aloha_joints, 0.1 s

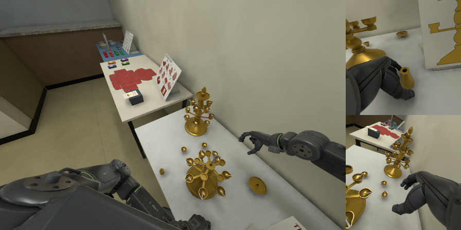R joints 73 69 -87 116 76 -42 29, 482 -204 971, -11 23 -97, 91 42 0, 50, tips 13 8 105, 20 70 105, 5 70 105, -9 34 56, -18 33 50. L joints 26 19 -114 108 -26 -57 113, 150 -112 735, -21 -46 -87, -91 41 0, 34, tips 13 -7 105, 13 -72 105, 5 -36 63, -8 -34 56, -17 -33 50. Torso joints 771. Base. Camera 129 24 1442, 66 22 -72, 32 -95 0
[0.459, 0.337, -1.983, 1.883, -0.461, -0.988, 1.978, 0.43, 0.013, -0.007, 0.105, 0.013, -0.072, 0.105, 0.005, -0.036, 0.063, -0.008, -0.034, 0.056, -0.017, -0.033, 0.050, 1.268, 1.207, -1.515, 2.017, 1.320, -0.726, 0.502, 0.62, 0.013, 0.008, 0.105, 0.020, 0.070, 0.105, 0.005, 0.070, 0.105, -0.009, 0.034, 0.056, -0.018, 0.033, 0.050, 0.771, 0.000, 0.000, 0.000]

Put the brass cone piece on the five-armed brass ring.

[0.454, 0.331, -1.983, 1.872, -0.465, -0.986, 1.981, 0.43, 0.013, -0.007, 0.105, 0.013, -0.072, 0.105, 0.005, -0.036, 0.063, -0.008, -0.033, 0.055, -0.018, -0.033, 0.049, 1.268, 1.207, -1.515, 2.017, 1.320, -0.726, 0.503, 0.62, 0.013, 0.008, 0.105, 0.020, 0.070, 0.105, 0.005, 0.070, 0.105, -0.009, 0.034, 0.055, -0.017, 0.033, 0.049, 0.771, 0.000, 0.000, 0.000]
